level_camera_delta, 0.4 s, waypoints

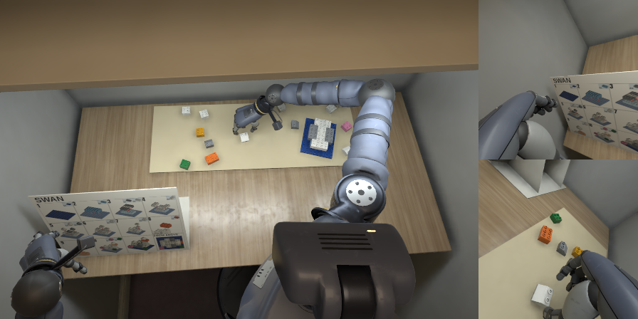R 39 1035 535, 0 100 0, -98 0 -22, 30, tips 15 16 124, 15 78 126, 6 44 74, -10 40 66, -21 39 60. L -402 758 59, 0 100 0, 74 0 -68, 96, tips 15 12 123, 21 -106 124, 4 -106 125, -13 -107 122, -28 -104 102. Camera 1098, 2 93 37, 100 -2 0

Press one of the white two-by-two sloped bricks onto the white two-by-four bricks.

R500511500500497500499t500501500i500498500m500500500r500500500l500500500 L500500500
